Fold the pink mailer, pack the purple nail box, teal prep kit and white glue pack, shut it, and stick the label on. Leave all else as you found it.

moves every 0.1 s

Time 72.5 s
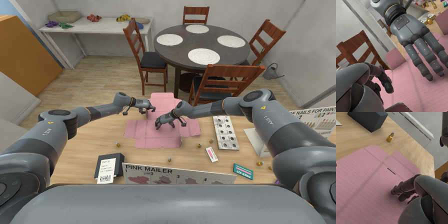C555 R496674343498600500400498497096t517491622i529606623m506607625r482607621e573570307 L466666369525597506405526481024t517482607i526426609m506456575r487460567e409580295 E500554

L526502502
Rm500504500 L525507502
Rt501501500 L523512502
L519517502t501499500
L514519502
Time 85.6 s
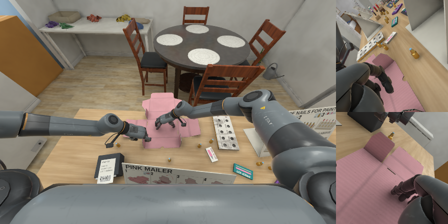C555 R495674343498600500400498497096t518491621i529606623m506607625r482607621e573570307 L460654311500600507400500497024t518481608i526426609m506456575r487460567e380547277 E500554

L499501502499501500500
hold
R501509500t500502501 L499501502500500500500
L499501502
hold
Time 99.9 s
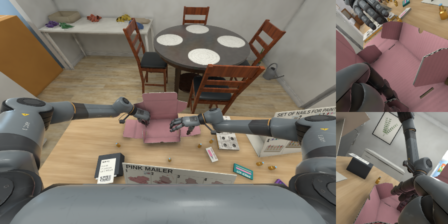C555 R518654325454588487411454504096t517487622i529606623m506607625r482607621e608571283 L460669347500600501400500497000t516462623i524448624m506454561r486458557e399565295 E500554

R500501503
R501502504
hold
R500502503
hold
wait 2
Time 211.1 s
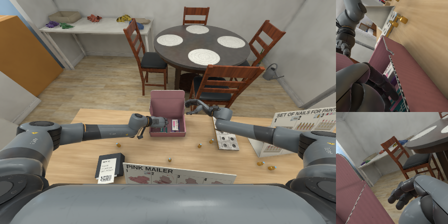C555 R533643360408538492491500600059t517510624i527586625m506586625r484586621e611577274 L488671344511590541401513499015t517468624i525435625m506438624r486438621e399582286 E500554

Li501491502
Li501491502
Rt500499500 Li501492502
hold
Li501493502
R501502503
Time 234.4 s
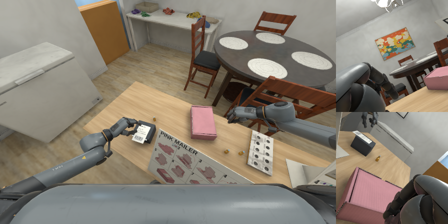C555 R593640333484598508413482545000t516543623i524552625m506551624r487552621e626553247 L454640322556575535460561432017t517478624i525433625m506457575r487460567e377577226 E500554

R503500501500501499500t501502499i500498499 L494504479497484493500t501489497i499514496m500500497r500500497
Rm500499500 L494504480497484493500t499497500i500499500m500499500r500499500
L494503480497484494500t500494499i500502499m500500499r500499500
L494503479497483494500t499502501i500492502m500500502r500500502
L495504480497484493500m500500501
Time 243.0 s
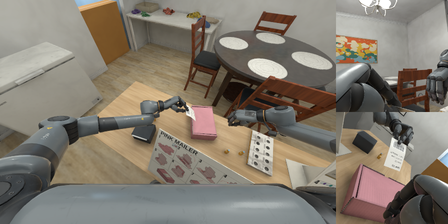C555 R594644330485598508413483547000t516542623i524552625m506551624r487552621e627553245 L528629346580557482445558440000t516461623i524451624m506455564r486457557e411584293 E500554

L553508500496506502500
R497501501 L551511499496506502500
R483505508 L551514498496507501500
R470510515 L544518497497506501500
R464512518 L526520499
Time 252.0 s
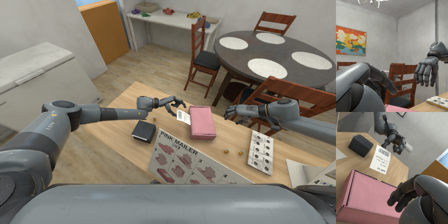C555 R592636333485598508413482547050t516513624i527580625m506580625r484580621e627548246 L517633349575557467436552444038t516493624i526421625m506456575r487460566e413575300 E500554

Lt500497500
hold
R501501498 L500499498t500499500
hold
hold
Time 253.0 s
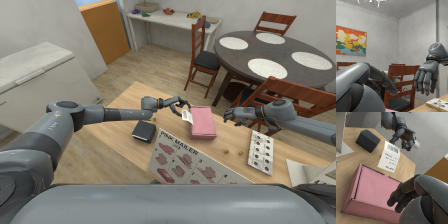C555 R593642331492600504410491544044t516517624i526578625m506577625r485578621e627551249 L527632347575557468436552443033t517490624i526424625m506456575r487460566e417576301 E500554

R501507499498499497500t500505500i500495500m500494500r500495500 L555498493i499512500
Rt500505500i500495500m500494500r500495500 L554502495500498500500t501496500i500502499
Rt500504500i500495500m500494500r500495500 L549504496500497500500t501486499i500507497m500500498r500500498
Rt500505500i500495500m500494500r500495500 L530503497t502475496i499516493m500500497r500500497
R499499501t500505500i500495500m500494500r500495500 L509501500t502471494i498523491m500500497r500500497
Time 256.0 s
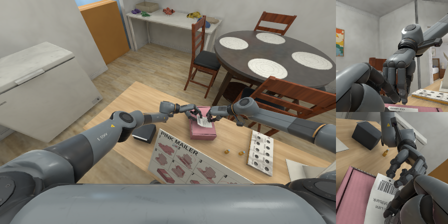C555 R569652342495600502410495543000t517543623i524554625m506551624r487551621e622563262 L547651345568559457427555459006t517469623i525438625m506456575r487460567e458590297 E500554

L497506499
Ri500497499
hold
hold
hold
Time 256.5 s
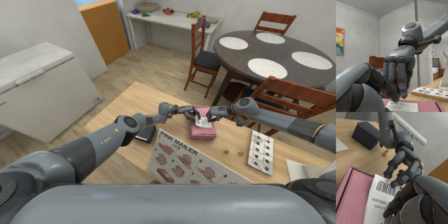C555 R569652341495600502410495543000t517542623i524553625m506551624r487551621e622563262 L546653345568559457427554459006t517470623i525438625m506456575r487460567e459591295 E500554

hold
hold
Ri500498499 L500500500
Lt501500501
R499502500
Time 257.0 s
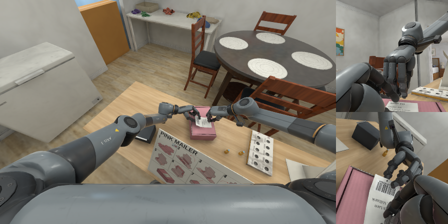C555 R568652341495600502410495543000t517542623i524554625m506551624r487551621e621563262 L546653345568559457427554459006t517470624i525438625m506456575r487460567e459591295 E500554

R498507500
R497511499
R496512499
R497511499
hold
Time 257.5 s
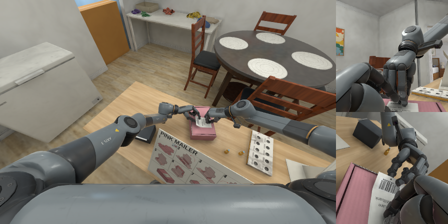C555 R567656342495600502410494543000t517543623i524554625m506551624r487551621e620566263 L546653345568559457427554459006t517469624i525438625m506456575r487460567e459591295 E500554

Rt501511496i499493498m500496499 Lt500500499
Rt503522490i499487494m500493497
R500504500t504529485i499483492m500491495 Lt499500499
R499504500t504527485
R499505500 Lt499500500
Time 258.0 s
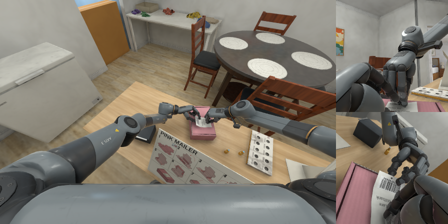C555 R567656342495600502410495543000t516546622i524553624m506551624r487551621e620566264 L546653345568559457427554459006t517470623i525438625m506456575r487460567e459591295 E500554

R499505500
R499506500t505525487
Rt505526487i499483492
R500507500
hold
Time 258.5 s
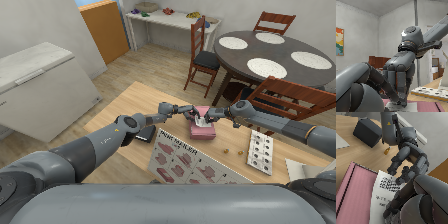C555 R567656342495600503410494543000t516547622i524553624m506551624r487551621e620567264 L546652346568559457427555459006t516470623i525438625m506456575r487460567e459591296 E500554

hold
L500500502
L499499502
L498499502
L498499502t500500501
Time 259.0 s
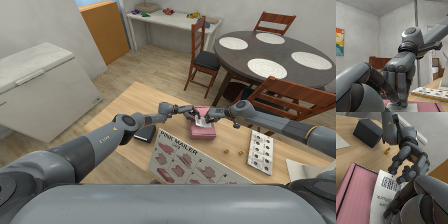C555 R567656342495600503410494543000t516547622i524553624m506551624r487551621e620567264 L545652346568559457427554459006t516469623i525438625m506456575r487460567e457591297 E500554

L496500502
L494500502
L493501502t501500500
Rm500491496 L492500502t501501500
L493501501
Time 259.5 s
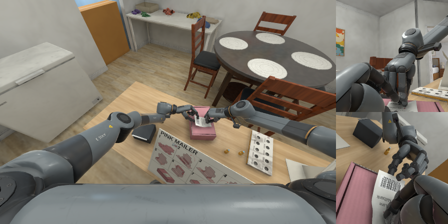C555 R567656342495600503410494543000t516547622i524553624m506551624r487551621e620567264 L543652346568559457427554459006t517469624i525438625m506456575r487460567e453589299 E500554

L494501502
L492501502
L488500502
L486500502
L487501502
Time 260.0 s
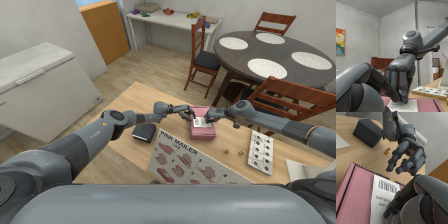C555 R567656342495600503410494543000t516547622i524553624m506551624r487551621e620567264 L537652346568559457427555459006t517470624i525438625m506456575r487460567e447588300 E500554

L492501502
hold
hold
hold
hold
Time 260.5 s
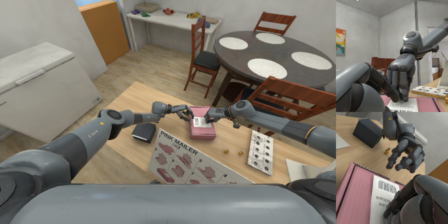C555 R567656342495600503410494543000t516547622i524553624m506551624r487551621e620567264 L535652346568559457427554459006t517470624i525438625m506456575r487460567e446588300 E500554

hold
L501502502
L501502503
hold
hold
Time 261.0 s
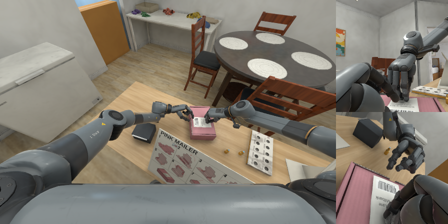C555 R567656342495600503410494543000t516547622i524553624m506551624r487551621e620567264 L535652347568559457427554459006t517470624i525438625m506456575r487460567e447588300 E500554

L500501501
L498500501
L483495502
L466488503
L464479504e456476510
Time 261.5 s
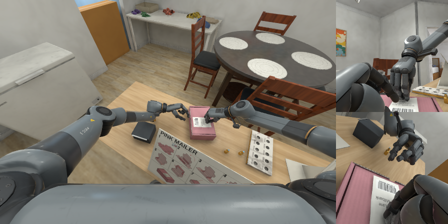C555 R567656342495600503410494543000t516547622i524553624m506551624r487551621e620567264 L525648347568559457427554458006t517470624i525438625m506456575r487460567e437585302 E500554

L474474503e464474508
L481472502
L483473501
L489482502
L495494502
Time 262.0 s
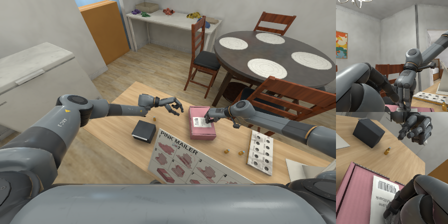C555 R567656342495600503410494543000t516547622i524553624m506551624r487551621e620567264 L517636348568559457427554459006t517470624i525438625m506456575r487460567e422573305 E500554

hold
hold
L502501501500500500500
R500504499 L501501501
R500502499
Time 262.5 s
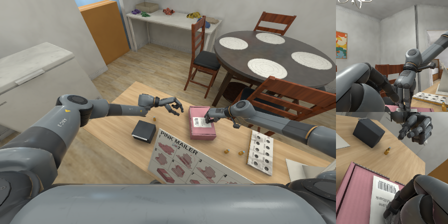C555 R567656342495600503410494543000t516547622i524553624m506551624r487551621e620567263 L517636347568559457427554459006t517470624i525438625m506456575r487460567e422573304 E500554

R493502500
R486502500
R481502500
R480502500
R480501500
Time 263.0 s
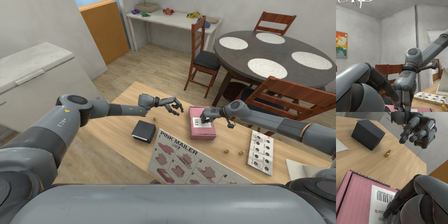C555 R559656342495600502410495543000t516547622i524553624m506551624r487551621e619567266 L516636347568559457427554459006t517470624i525438625m506456575r487460567e421573304 E500554

R481501500
R481501501t505525487i499483492
R481501500
R480501501
R483501501m500492496
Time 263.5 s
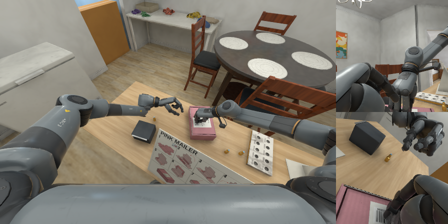C555 R549657342495600502410495543000t516547622i524553624m506551624r487551621e617568270 L516636347568559457427554459006t517470624i525438625m506456575r487460567e421573304 E500554

R497501500
R515501499t505524488i499484493
R525502499
R527503499
R528504499t504522489i499485493m500492496
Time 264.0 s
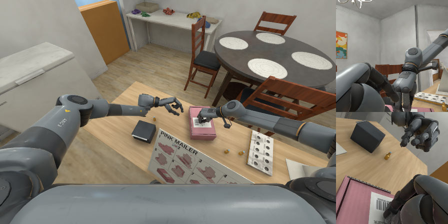C555 R557657342495600503410494543000t516547622i524553625m506551624r487551621e618568268 L516636347568559457427554459006t517470624i525438625m506456575r487460567e421573304 E500554

R529504499
R528505499i499484493
R527505498t505523488
R521505499t505524488i499483492
Rt505523488i499483492
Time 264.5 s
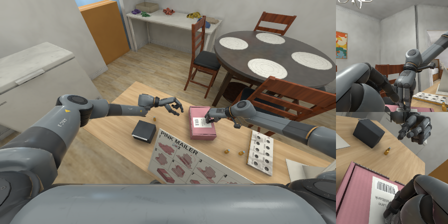C555 R568656342494600503410494543000t516547622i524553625m506551624r487551621e620567263 L517636348568559457427555459006t517470624i525438625m506456575r487460567e422573304 E500554

hold
hold
R502489500t504520490i499486494m500494497r500502500
R506477498t502501498i500501498m500507500r499512501
R519472495t501480502i502517500m500524502r498523501
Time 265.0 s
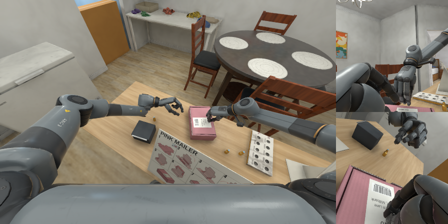C555 R570650341495600502410495543000t516546621i524556624m506555624r486559622e621563261 L516636347568559457427554459006t517470624i525438625m506456575r487460567e421573303 E500554

R531476488t499467502i502525500m500525500r498524500
R537478486t500470502i502521501m500516500r499514499
R538479486i501512500m500509499r499508499
R537479487
R535481488
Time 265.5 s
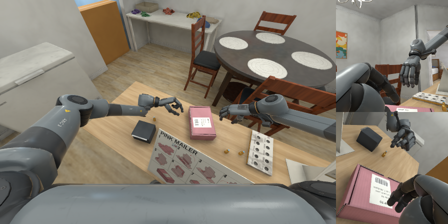C555 R589638334495600503410494543049t516514624i527580625m506580625r484580621e626551251 L516636347568559457427554459006t517470624i525438625m506456575r487460567e421573304 E500554

R521488493 L499501500
R507496497
R501500499 L500500500
hold
L498497500t500502499i500498500
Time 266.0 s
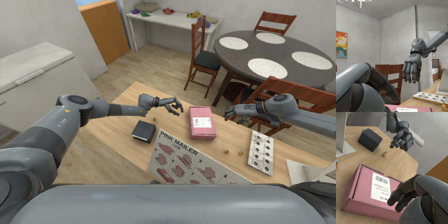C555 R593636332495600502410495543050t516514624i527580625m506580625r484580621e626547249 L516636347568559457427554459006t517470624i525438625m506456575r487460567e421573304 E500554

L486485500t500508499i501492500
L475474501t500513499i501487500
L480480501t500516500i502484500
L491493500t500512500i501488500
hold
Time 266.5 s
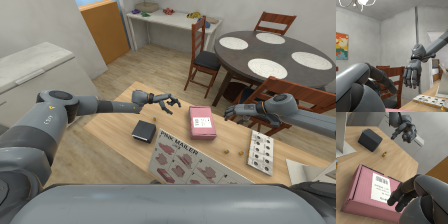C555 R593636332495600502410495543050t516514624i527580625m506580625r484580621e627547249 L509629348568559457427554458033t517487623i527420625m506456575r487460567e414567303 E500554

hold
hold
hold
hold
hold
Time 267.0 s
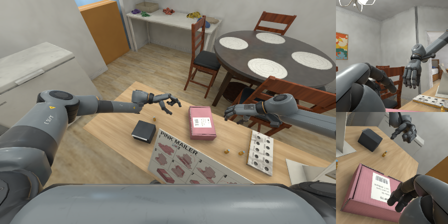C555 R593636332495600502410495543050t516514624i527580625m506580625r484580621e627547249 L509629348568559457427554459035t517489623i527419625m506456575r487460567e414567303 E500554

hold
L501499499
L500499498
hold
hold
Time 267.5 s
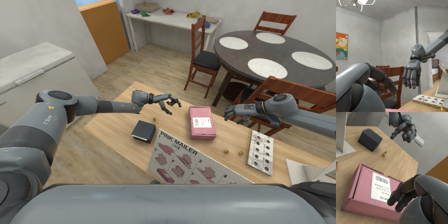C555 R593636332495600502410495543050t516514624i527580625m506580625r484580621e626547249 L509628347568559457427554459035t517489623i527419625m506456575r487460567e413567303 E500554

hold
hold
hold
hold
hold
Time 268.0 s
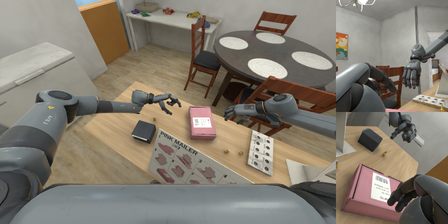C555 R593636332495600502410495543050t516514624i527580625m506580625r484580621e626547249 L509628347568559457427554459035t517489623i527419625m506456575r487460567e413567303 E500554

hold
hold
hold
hold
hold
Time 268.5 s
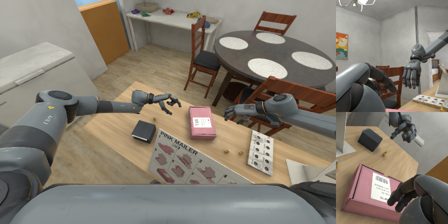C555 R593636332495600502410495543050t516514624i527580625m506580625r484580621e626547249 L509628347568559457427554459035t517489623i527419625m506456575r487460567e413567303 E500554

done
